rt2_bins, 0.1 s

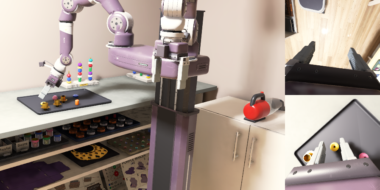R 300 -500 59, 43 -31 -84, -59 -81 0, 43. L 325 364 308, 0 0 -100, 0 100 0, 94. Base. Camera 1077 1025 534, -67 -69 -26, -72 69 5

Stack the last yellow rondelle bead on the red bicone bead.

0 128 128 125 128 128 128 140 128 128 128 128 128 128 0 128 128 128
